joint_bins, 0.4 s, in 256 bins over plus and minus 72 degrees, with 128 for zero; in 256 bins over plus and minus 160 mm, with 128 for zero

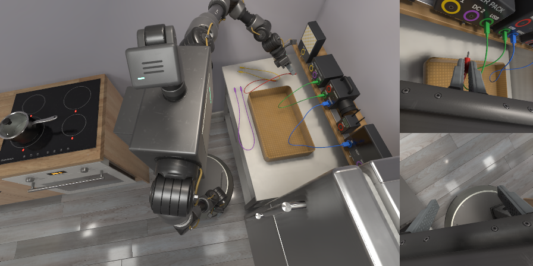R joints -8 11 -49 57 7 -73 -44, 121 -251 621, -27 -40 -88, -96 11 24, 110. L joints 48 78 -83 96 -10 1 110, 536 498 1033, 68 -31 -67, 1 -90 43, 10. Torso joints 936. Base. Camera 198 -327 1968, -13 41 -90, 99 11 -9

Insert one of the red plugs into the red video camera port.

128 128 128 128 128 128 128 255 144 123 129 143 117 107 156 0 128 128 128 128
